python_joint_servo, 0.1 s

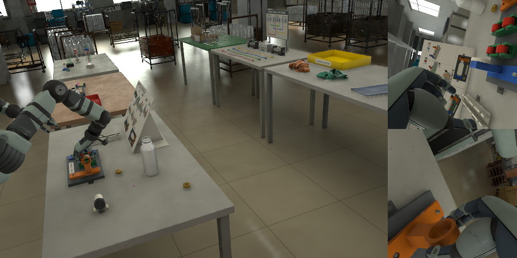R joints 125 -1 -17 91 -68 -47 -115, 441 -142 97, 15 21 -96, -82 58 0, 40, tips 16 9 105, 18 62 106, 2 61 106, -8 34 56. L joints 126 60 50 121 19 7 -100, 524 157 173, 47 -5 -88, -43 86 -28, 30, tips 13 -10 105, 13 -68 105, 5 -36 62, -8 -34 55. Torso joints 666. Base. Camera -460 -1320 794, 78 49 -40, 50 -86 -10
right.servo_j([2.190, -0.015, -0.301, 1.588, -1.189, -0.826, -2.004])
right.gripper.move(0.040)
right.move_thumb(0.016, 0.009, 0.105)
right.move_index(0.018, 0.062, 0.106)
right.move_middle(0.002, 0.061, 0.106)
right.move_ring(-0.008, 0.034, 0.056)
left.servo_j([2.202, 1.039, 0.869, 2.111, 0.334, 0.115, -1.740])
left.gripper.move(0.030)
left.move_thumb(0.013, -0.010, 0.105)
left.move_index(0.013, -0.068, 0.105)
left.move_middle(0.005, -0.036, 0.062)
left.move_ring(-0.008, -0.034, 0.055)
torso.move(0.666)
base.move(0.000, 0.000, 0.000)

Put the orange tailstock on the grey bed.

right.servo_j([2.184, -0.020, -0.305, 1.592, -1.185, -0.816, -2.015])
right.gripper.move(0.024)
right.move_thumb(0.015, 0.029, 0.103)
right.move_index(0.017, 0.052, 0.105)
right.move_middle(0.003, 0.051, 0.103)
right.move_ring(-0.008, 0.033, 0.055)
left.move_middle(0.005, -0.037, 0.061)
